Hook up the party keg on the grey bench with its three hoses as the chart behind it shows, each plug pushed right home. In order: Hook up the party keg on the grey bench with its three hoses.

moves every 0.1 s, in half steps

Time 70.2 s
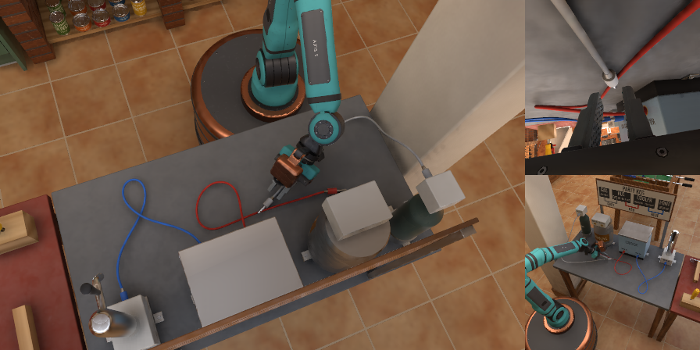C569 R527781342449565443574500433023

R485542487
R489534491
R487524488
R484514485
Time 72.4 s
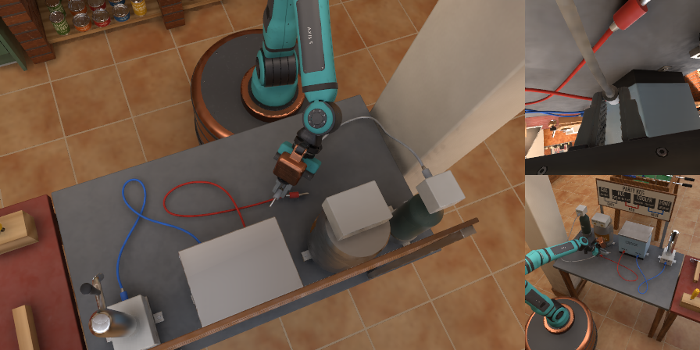C569 R531769341461565435586500449015

R563404523497446499500
R566402525497444499500
R567402526497444499500
R568404525497442499500
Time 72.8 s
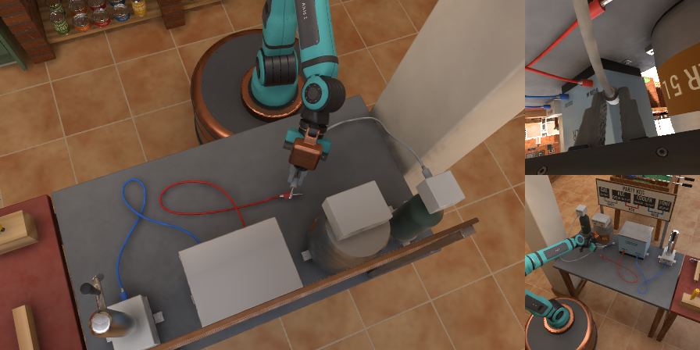C569 R540756344480565426597500475015

R569404527499442498500
R568402528498442498500
R568404529500444500500
R567404527498444500500
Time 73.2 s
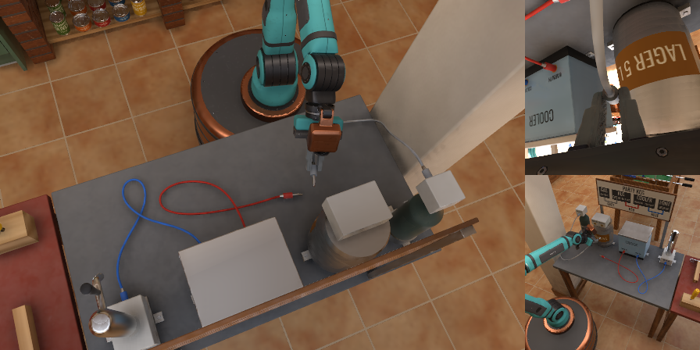C569 R550742348502564424600500503015

R567408526500444500500
R565416516500448498500
R560426502498454498500
R556446474499468498500
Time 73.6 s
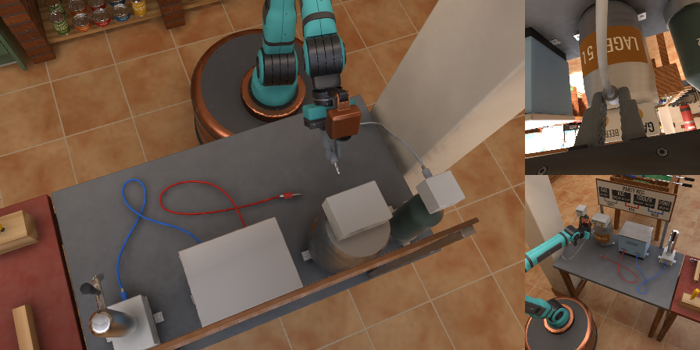C569 R560729351522565427596501529015

R546464451
R532482452
hold
hold
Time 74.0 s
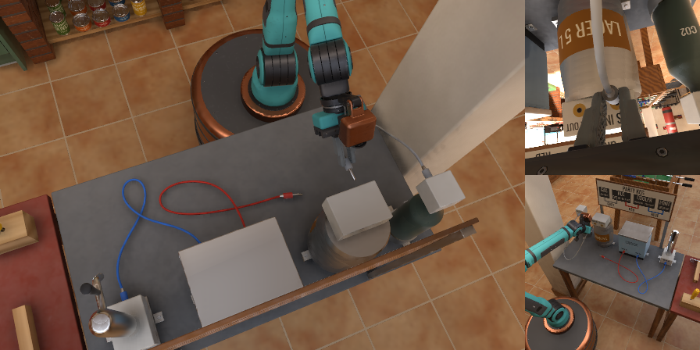C569 R566726345528564429593500537015

hold
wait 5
R497500501
hold
hold
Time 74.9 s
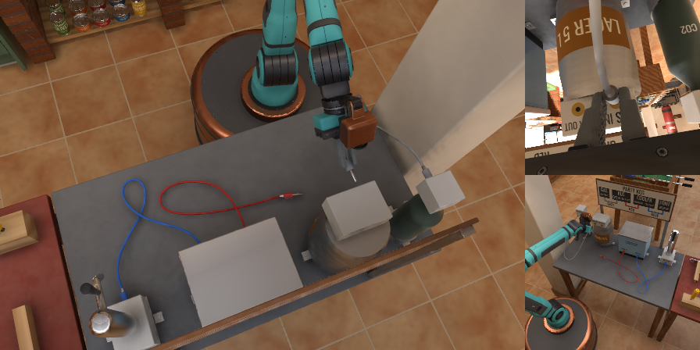C569 R566725344528564428593500537015

R499498502
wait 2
R502498490
R504500480502498501500
R506500474
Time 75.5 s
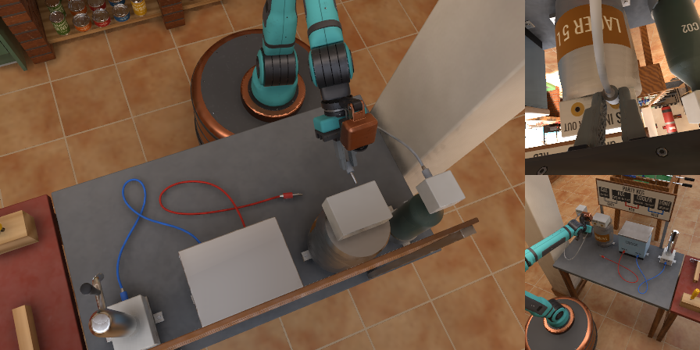C569 R566726342528564429593500537015

R507500477
R506498481
R507496483
R507496481
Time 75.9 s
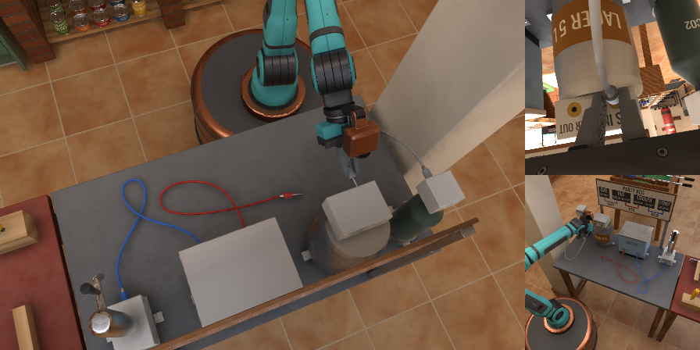C569 R567726339528565429593500537015

R509496478
R510498474
R511498472
R511498472
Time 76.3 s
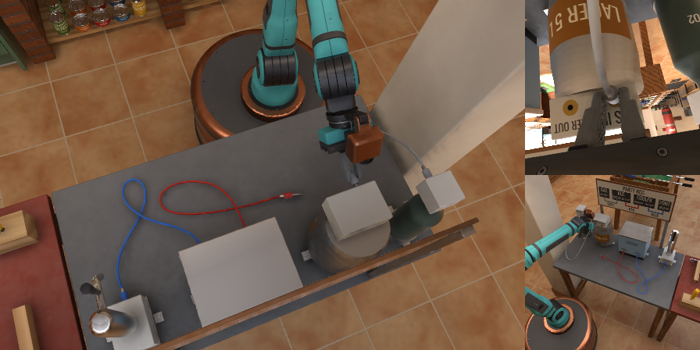C569 R569726335528565429593500537015

R510498474
R510498476
R510498474
R510498474
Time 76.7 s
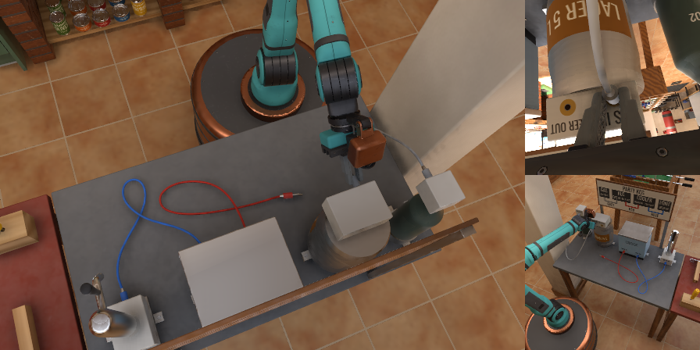C569 R569726333528566430593500537015

hold
hold
R505498493
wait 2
R503498499
R500498504
hold
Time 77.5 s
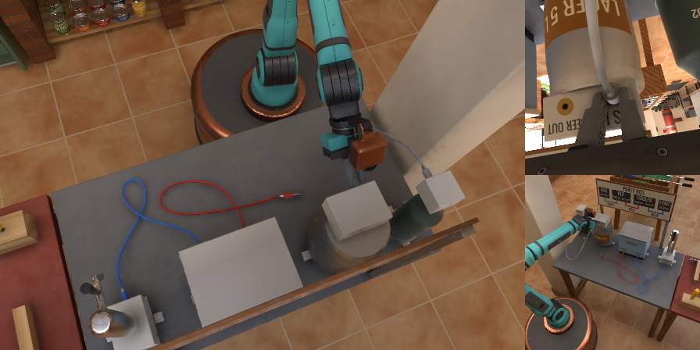C569 R570726332528565430593500537015

hold
hold
R500498504499500497519
hold
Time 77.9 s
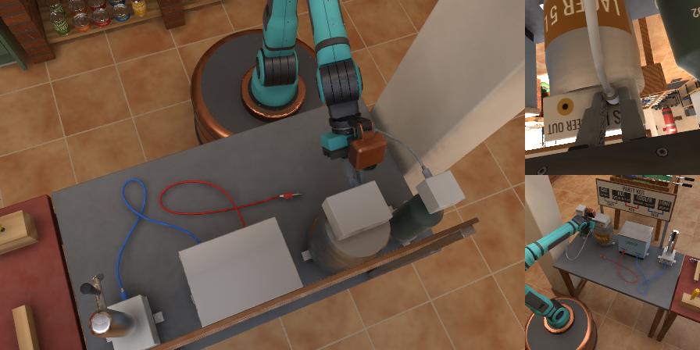C569 R570726332528565429593500537023

hold
hold
R498494506
R490476526
